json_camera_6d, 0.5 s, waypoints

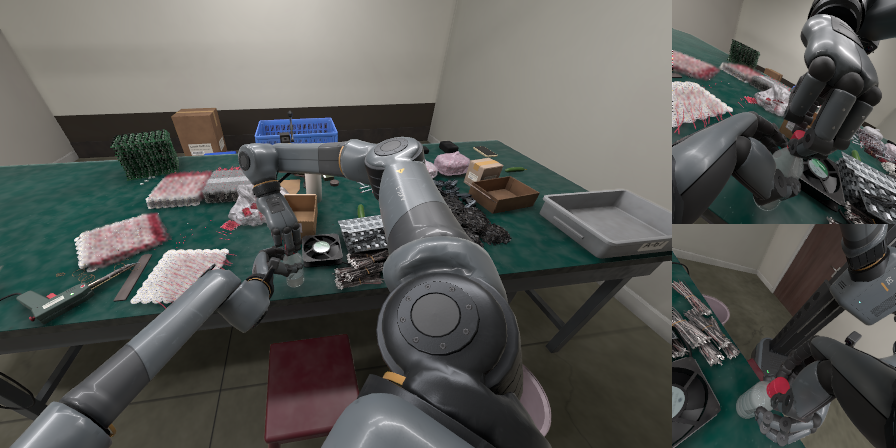R -118 53 673, 0 80 61, 50 53 -69, 17, tips 17 28 123, 25 64 125, 6 60 124, -14 43 57. L -120 96 703, 61 0 79, 71 43 -56, 40, tips 16 -17 124, 26 -73 125, 6 -75 125, -15 -71 121. Camera 1337, 0 -80 -60
{"right": {"position": [-0.118, 0.053, 0.673], "rotation": [0.867, -0.300, 0.397, 0.498, 0.526, -0.690], "gripper": 0.017, "thumb": [0.017, 0.028, 0.123], "index": [0.025, 0.064, 0.125], "middle": [0.006, 0.060, 0.124], "ring": [-0.014, 0.043, 0.057]}, "left": {"position": [-0.120, 0.096, 0.703], "rotation": [0.337, -0.905, -0.261, 0.714, 0.426, -0.556], "gripper": 0.040, "thumb": [0.016, -0.017, 0.124], "index": [0.026, -0.073, 0.125], "middle": [0.006, -0.075, 0.125], "ring": [-0.015, -0.071, 0.121]}}

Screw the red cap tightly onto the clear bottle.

{"right": {"position": [-0.119, 0.054, 0.675], "rotation": [0.889, 0.286, -0.358, -0.459, 0.538, -0.707], "gripper": 0.002, "thumb": [0.021, 0.060, 0.111], "index": [0.023, 0.045, 0.118], "middle": [0.006, 0.049, 0.118], "ring": [-0.013, 0.043, 0.057]}, "left": {"position": [-0.119, 0.097, 0.704], "rotation": [0.335, -0.905, -0.260, 0.714, 0.425, -0.557], "gripper": 0.025, "thumb": [0.019, -0.050, 0.114], "index": [0.025, -0.054, 0.120], "middle": [0.006, -0.062, 0.122], "ring": [-0.015, -0.066, 0.120]}}
